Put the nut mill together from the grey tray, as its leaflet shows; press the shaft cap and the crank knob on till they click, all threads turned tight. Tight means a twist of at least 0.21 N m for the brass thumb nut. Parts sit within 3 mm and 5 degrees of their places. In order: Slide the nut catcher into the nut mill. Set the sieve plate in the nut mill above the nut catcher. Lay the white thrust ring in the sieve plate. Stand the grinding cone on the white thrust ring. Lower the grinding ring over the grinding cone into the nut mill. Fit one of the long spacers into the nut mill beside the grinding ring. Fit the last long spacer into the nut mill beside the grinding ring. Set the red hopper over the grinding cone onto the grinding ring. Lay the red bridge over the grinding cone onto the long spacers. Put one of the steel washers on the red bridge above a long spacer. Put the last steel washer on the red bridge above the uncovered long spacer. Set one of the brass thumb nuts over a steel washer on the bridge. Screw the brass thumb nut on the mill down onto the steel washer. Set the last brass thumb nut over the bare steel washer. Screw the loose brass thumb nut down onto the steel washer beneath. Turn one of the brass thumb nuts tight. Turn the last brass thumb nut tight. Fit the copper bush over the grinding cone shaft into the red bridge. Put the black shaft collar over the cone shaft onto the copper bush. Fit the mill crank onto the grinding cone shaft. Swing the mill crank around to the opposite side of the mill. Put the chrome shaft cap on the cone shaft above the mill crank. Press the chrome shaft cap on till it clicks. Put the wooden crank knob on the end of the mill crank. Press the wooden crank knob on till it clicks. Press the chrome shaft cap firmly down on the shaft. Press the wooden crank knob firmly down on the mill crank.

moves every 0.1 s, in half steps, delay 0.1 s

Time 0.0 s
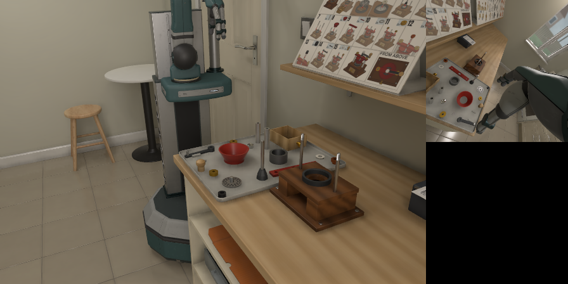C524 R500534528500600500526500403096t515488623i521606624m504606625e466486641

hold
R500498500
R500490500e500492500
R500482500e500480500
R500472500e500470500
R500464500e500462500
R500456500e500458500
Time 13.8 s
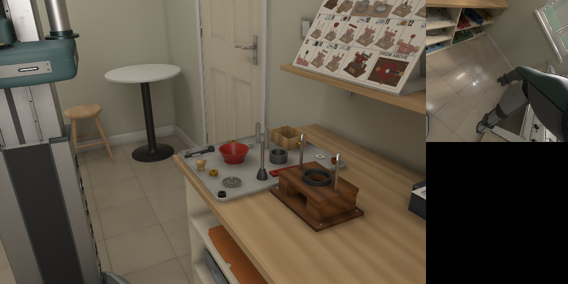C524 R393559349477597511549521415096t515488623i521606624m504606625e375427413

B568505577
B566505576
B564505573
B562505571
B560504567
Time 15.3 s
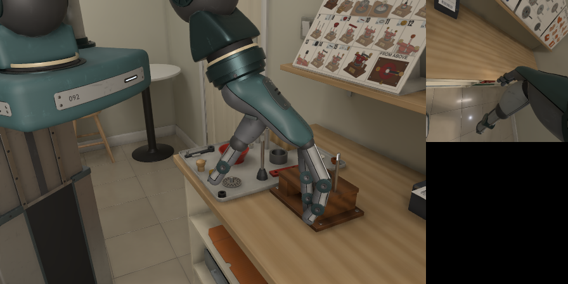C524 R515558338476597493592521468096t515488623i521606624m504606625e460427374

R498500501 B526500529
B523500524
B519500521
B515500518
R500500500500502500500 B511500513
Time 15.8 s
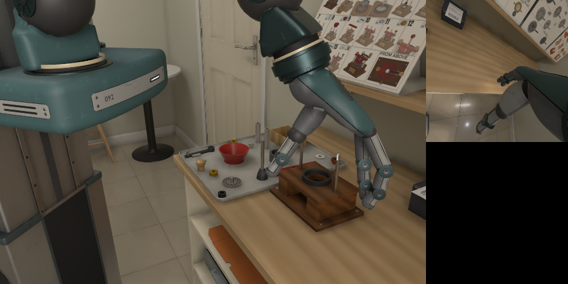C524 R531559342476597491595521476096t515488623i521606624m504606625e473427373

R497498499 B507500510
hold
B500500507
B500500515
B500500527
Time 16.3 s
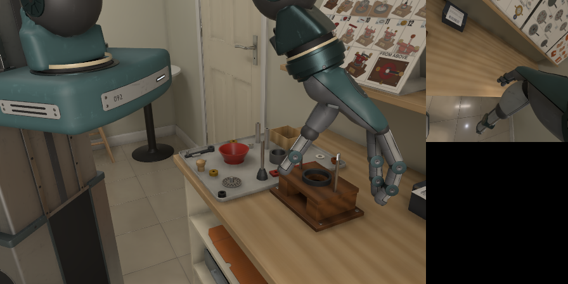C524 R534558344477597491595521478096t515488623i521606624m504606625e476427374

R503502501 B500500538
R501500502 B500500547
R499500503 B500500556
B500500563
R501500502500498500500 B500500570
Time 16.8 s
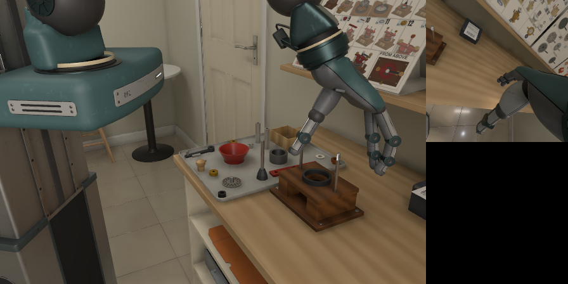C524 R542559364479597487598521496096t515488623i521606624m504606625e479427383

B500500576
B499500580
B499500582
B500500583
B500500583
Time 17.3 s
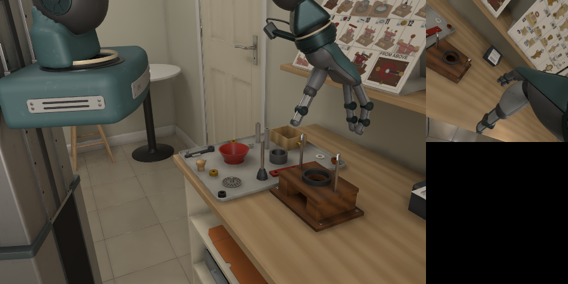C524 R547558398483597481595521524096t515488623i521606624m504606625e481427398

B500500580
B499500576
B499500571
B499500564
B500500556
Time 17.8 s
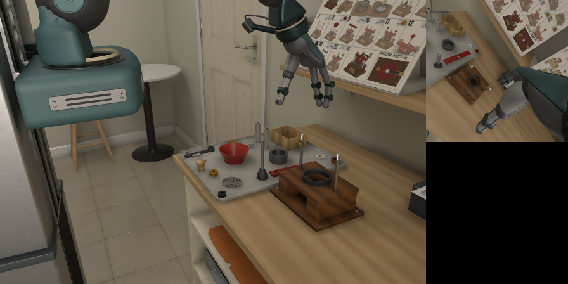C524 R541558432490597477584521550096t515488623i521606624m504606625e479427413

B500500546
R502500499 B500500537
B500500525
B500500514
R501500497500502500500
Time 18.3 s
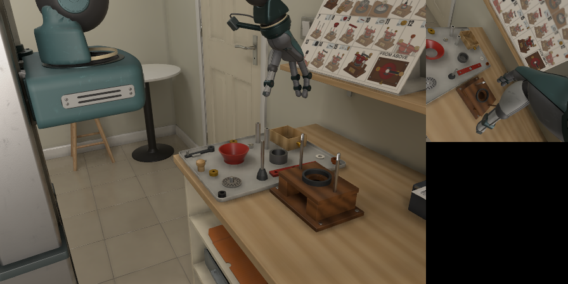C524 R538558444492597476578521558096t515488623i521606624m504606625e477427419

hold
hold
hold
R503514527504500499500t500502501i500498501m500497500
R509528554508500497500t500507502i500496501
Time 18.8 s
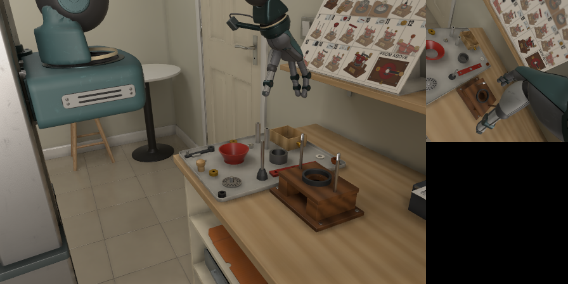C524 R538560447492597478579519558096t515489623i521605625m504605625e478428420

R513540578510502499500t500502501i500498501
R513544591512502498500
R512546593514502497500
R510548596516504497500
R510548596516506498500
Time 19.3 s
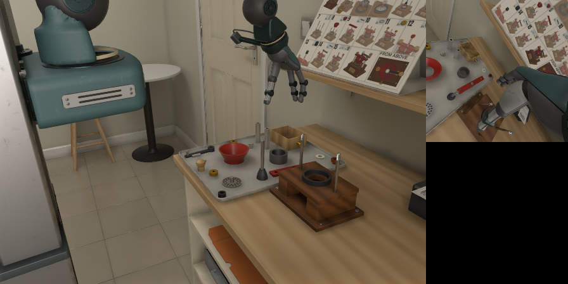C524 R542571467493599488580512558096t515490624i521603625m504604625e488438432

R512548595515506499500
R513548597515506501500
R510548596517506500500
R512546595517506500500
R512546595517506500500
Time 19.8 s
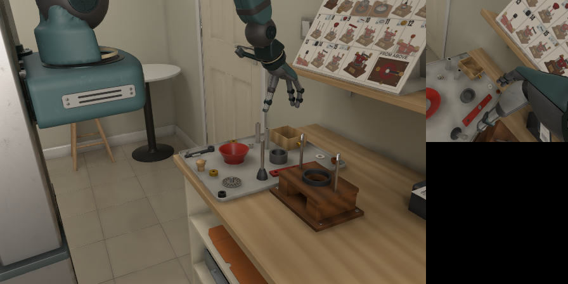C524 R545583492492600502583506555096t515490624i521603625m504604625e494452447

R512548595518508502500
R512548593518508502500
R515548592516508503500
R519548591516508503500
R527548590516510503500
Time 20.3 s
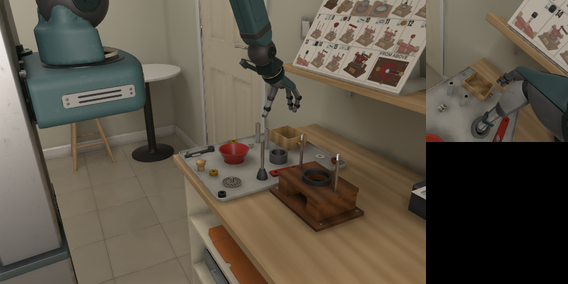C524 R549596517490598516587501549096t515490624i521603625m504604625e497470459

R537548582514510504500
R545542567511508502500
R549534549508506499500
R543524532504504499500
R533514516502502499500
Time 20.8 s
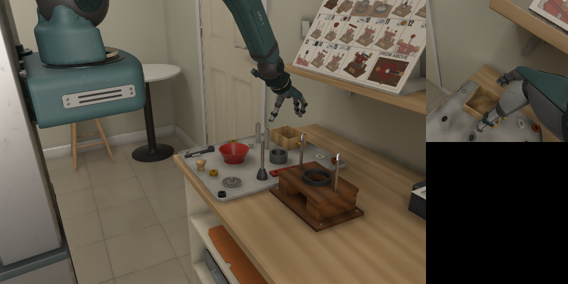C524 R559606533489596524590499544096t515490624i521603625m504604625e500490464

R519506506
hold
hold
hold
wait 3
R497526499
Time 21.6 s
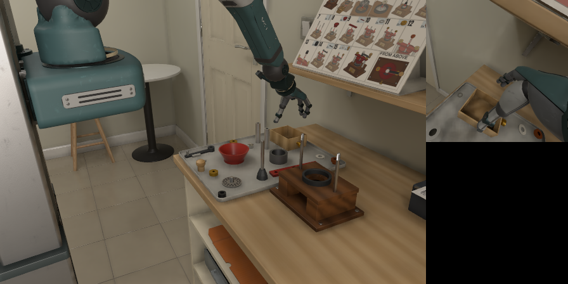C524 R562607534490596525590499543096t515490624i521603625m504604625e501492464

R495552498
R495558498
R500548500
R500540500
R499532498
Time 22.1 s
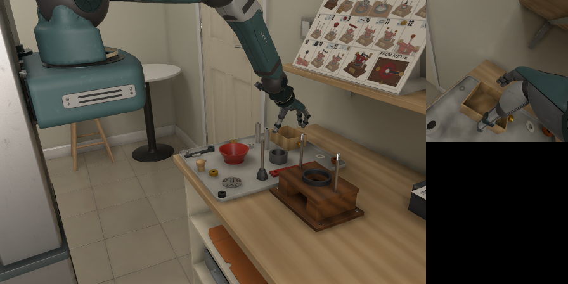C524 R561618534490596524590499543096t515490624i521603625m504604625e501504465

R500518500
R502506499
hold
Rt500506500i500494500m500495500
hold
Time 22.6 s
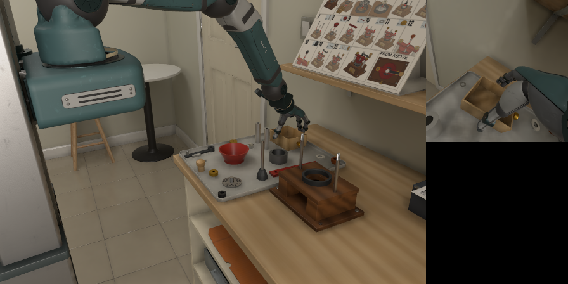C524 R561622534490596525590499543096t515491624i521603625m504603625e501506464

Ri500495500m500495500
Rt500503501i500495500m500495500
Rt500497501i500495500m500495500
Ri500495500m500495500
Rt500495499i500495500m500495500
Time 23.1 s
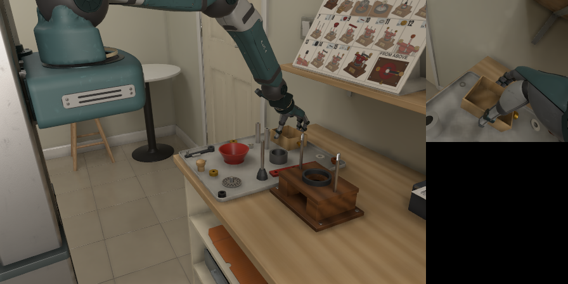C524 R561622534490596525590499543083t515495625i521593625m504595625e501506464

Ri500495500m500495500
Ri500495500m500495500
Ri500495500m500495500
Ri500495500m500495500
Ri501500500m500495500
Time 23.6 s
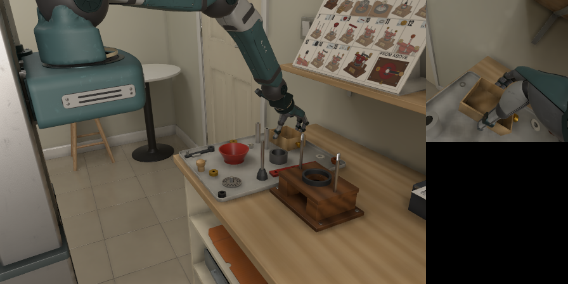C524 R561622534490596525590499543080t515491624i521586625m504587625e501506464

Ri500501500m500495500
Rt500504501i500498500m499500500
Rt500509502i500494500m500499500
Rt500511502i500494500
Rt500509502i500494500m500497500
hold
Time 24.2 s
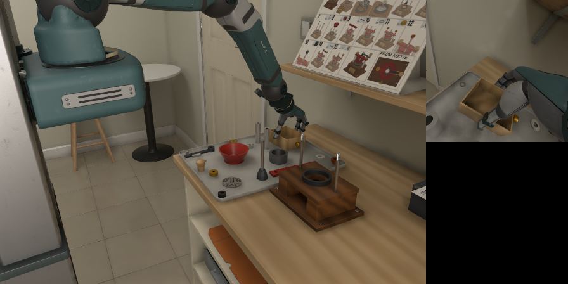C524 R561622534490596525590498543077t515493624i521585625m504586626e501506464

Rm500496499
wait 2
R497468491t500509502i499494500
R493436481t500510502
R487410464500502500500
R480406448500504500500i500493500
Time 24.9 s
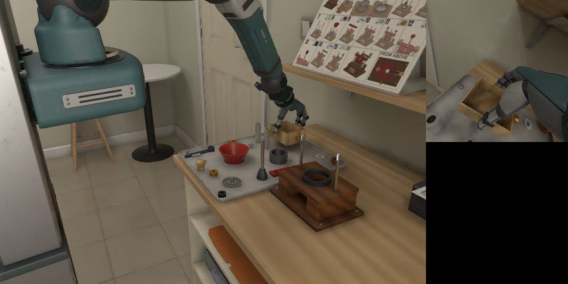C524 R560611530490596525591498542077t515493625i521585625m504586625e501492463

R467410437
R456422431498504501500
R442438425
R430452423
R422466424
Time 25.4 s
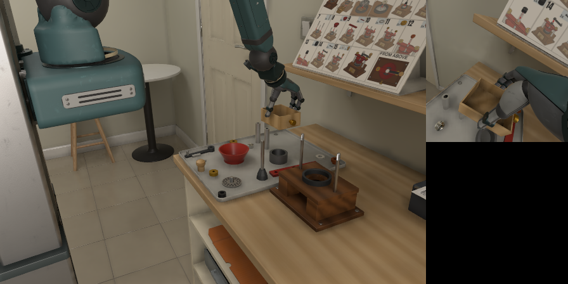C524 R548592512491596525592498540077t515493625i521585625m504586625e497465456

R420474422
R419480420499502503500
R420482418
R426488411500504500500
R437496406500508500500
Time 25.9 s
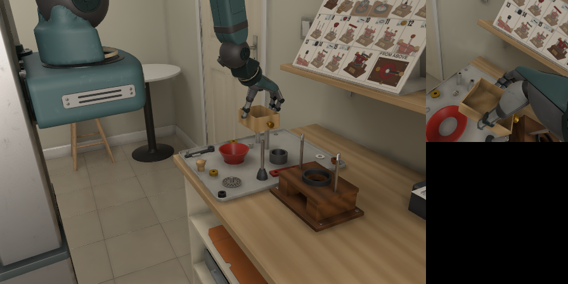C524 R527587490492596525592498538077t515493625i521585625m504586625e492452450

R453506398499512503500
R467514393499516503500
R478524389498520501500
R487532390500524500500
R496542391500526500500
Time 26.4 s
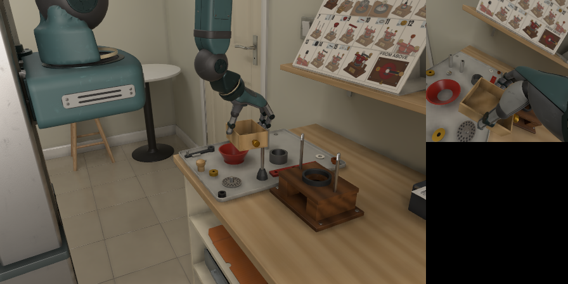C524 R519592460496596527598498521077t515493625i521585625m504586625e499454442

R501550396498528501500
R507558400498528501500t499509502
R510566403498528501500
R512572409500528500500
R516576412500528500500
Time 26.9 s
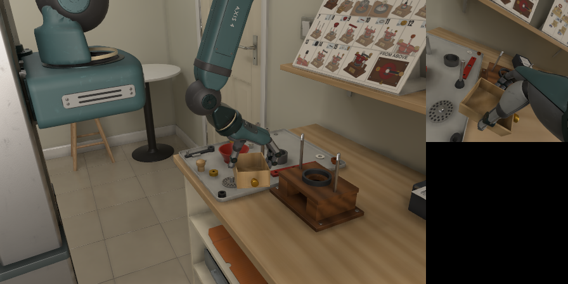C524 R521609436502596527600499496077t514493624i521585625m504586625e516473430

R515570423500526500500
R513562434500522500500
R508548457497514499500
R502538476
R501520491
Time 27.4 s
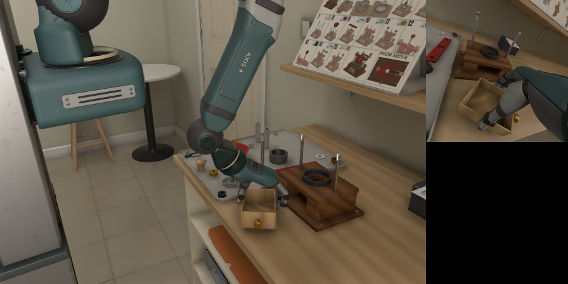C524 R523622425506596526598499483077t514493624i521585625m504586625e524490418

R501506496
R501500497500500500500t501509502
hold
hold
R499500498511514496500
R496502495523528494500t500508502i499495500m500497500
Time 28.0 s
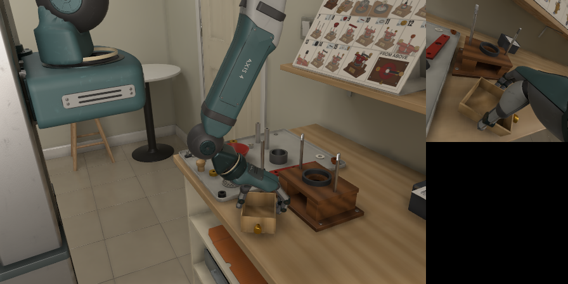C524 R523623424508596528598498479077t515493624i521585626m504585625e524492417

R495502493531534491500
R496502495534534488500t501507502m500498500
R494504496535534484500i500495500
R494506496534530482500
R496506495533528480500
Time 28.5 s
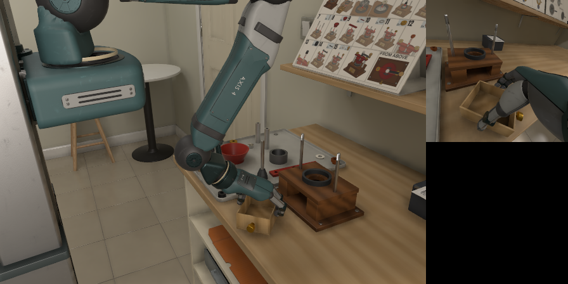C524 R523623424527584547588498453078t515492624i521585626m504586625e525505415

R496506495533524478500t500507502i500496500
R496506495527520480500t499507501
R496504495521514486500
R499504496512508492500
R499502498
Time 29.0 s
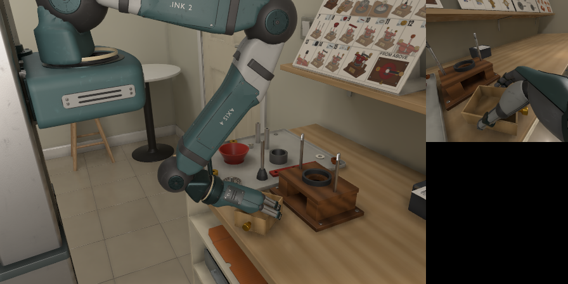C524 R523623424547566559579499438077t515493624i521585626m504586625e524518414

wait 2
Rt500503501i500498500m500498500
Rt500501500i500501500m500500501
Rt500498500i500502500m500502500
Rt500496499i500504500m500504500
Rt500495499i500514500m500517499
Rt500497499
